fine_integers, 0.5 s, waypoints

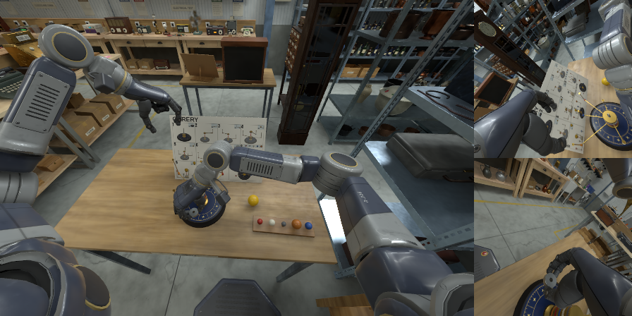R 339 159 982, 1 -1 -100, -44 90 -1, 22, tips 15 27 124, 25 64 125, 7 64 125, -10 41 58, -21 40 53. L 514 243 1201, 0 1 -100, -64 77 0, 58, tips 15 -10 125, 24 -83 125, 6 -84 126, -10 -40 66, -21 -39 60. Base. Camera 114 5 1483, 69 3 -73, 4 -100 0
33869,15874,98214,-7040,30576,-97,2184,1507,2698,12404,2467,6371,12533,673,6392,12529,-958,4061,5842,-2129,4014,5322,51373,24346,120137,-10666,29504,97,5826,1527,-1012,12455,2403,-8317,12529,638,-8359,12565,-983,-3986,6611,-2145,-3884,5950,0,0,0

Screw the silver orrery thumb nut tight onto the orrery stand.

41982,16484,104198,-10173,29730,12,738,1695,4430,11914,2286,5427,12258,626,5535,12214,-1058,4181,5601,-2133,4134,5082,51349,24359,120155,-10666,29505,92,5864,1544,-1012,12445,2401,-8335,12529,591,-8368,12564,-986,-3987,6563,-2109,-3918,5955,-8,2,0
